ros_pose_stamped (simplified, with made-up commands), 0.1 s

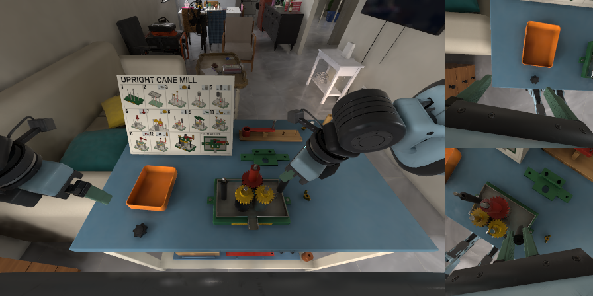R 407 -168 163, 19 18 -96, 71 -71 0, 18. L 342 311 185, 16 -2 -99, -18 -98 -1, 110. Base. Head 0 48. Camera 184 0 510, 67 0 -74, 0 -100 0
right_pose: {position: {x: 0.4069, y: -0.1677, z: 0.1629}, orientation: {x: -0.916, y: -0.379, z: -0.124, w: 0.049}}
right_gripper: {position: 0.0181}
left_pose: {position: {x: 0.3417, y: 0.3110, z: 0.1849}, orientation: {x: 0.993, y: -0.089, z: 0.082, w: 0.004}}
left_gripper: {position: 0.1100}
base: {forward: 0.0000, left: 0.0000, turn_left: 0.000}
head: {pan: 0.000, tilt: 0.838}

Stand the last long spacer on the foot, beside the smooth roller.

right_pose: {position: {x: 0.4069, y: -0.1677, z: 0.1338}, orientation: {x: -0.916, y: -0.379, z: -0.125, w: 0.049}}
right_gripper: {position: 0.0000}
left_pose: {position: {x: 0.3418, y: 0.3108, z: 0.1851}, orientation: {x: 0.993, y: -0.089, z: 0.082, w: 0.004}}
base: {forward: 0.0001, left: -0.0001, turn_left: 0.000}
